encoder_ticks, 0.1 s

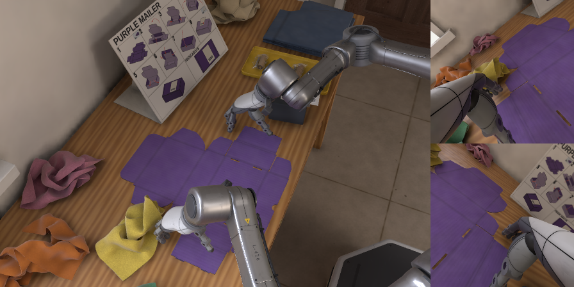R joints 64 39 -60 109 51 -92 76, 648 -80 819, -21 0 -98, 98 -1 -21, 104, tips 9 -10 133, 25 112 135, 6 113 135, -11 113 131. L joints 43 57 -36 110 54 -88 49, 652 313 819, -21 0 -98, -98 1 21, 104, tips 9 10 133, 25 -112 135, 6 -113 135, -11 -113 131. Torso joints 585. Base. Camera 364 771 1832, 27 -58 -77, -91 -41 -1
2774,2497,1361,3292,2628,997,2914,104,9,-10,133,25,112,135,6,113,135,-11,113,131,2543,2695,1636,3304,2665,1049,2600,104,9,10,133,25,-112,135,6,-113,135,-11,-113,131,585,0,0,2048

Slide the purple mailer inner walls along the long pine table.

2773,2497,1361,3291,2627,999,2913,104,9,-10,133,25,112,135,7,113,135,-11,113,131,2542,2695,1635,3303,2664,1049,2602,104,9,10,133,25,-112,135,6,-113,135,-11,-113,131,585,0,0,2048
